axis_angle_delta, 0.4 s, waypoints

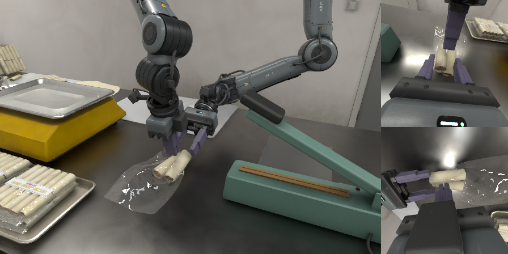R 492 -20 71, -28 3 -96, 95 -11 -28, 2. L 444 -5 53, 90 -16 -41, -17 -98 0, 47. Base. Camera 1076 210 433, -86 -27 -43, -30 95 1

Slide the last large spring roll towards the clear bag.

right position: 0.0 0.0 -0.5; rotation: 0.05 -1.00 0.00 1.1; gripper: 0.0
left position: -3.0 0.4 0.4; rotation: 0.00 -0.18 0.98 0.7
base: 0.0 0.0 0.0
